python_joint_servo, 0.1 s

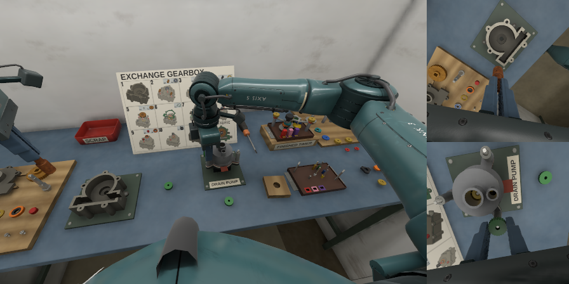R joints 87 22 -90 95 -93 90 158, 449 -45 976, -1 0 -100, -100 -9 0, 27. L joints 106 71 -89 113 -79 103 -22, 391 328 1101, 1 0 -100, -91 -42 -1, 5. Torso joints 429. Base. Head -9 45. Camera 110 -12 1360, 70 -11 -70, -15 -99 0
right.servo_j([1.515, 0.384, -1.563, 1.661, -1.618, 1.563, 2.762])
right.gripper.move(0.027)
left.servo_j([1.855, 1.237, -1.550, 1.975, -1.372, 1.792, -0.376])
left.gripper.move(0.005)
torso.move(0.429)
base.move(0.000, 0.000, 0.000)
head.move(-0.149, 0.780)

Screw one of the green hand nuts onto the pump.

right.servo_j([1.519, 0.378, -1.564, 1.648, -1.607, 1.568, 2.213])
right.gripper.move(0.042)
left.gripper.move(0.000)
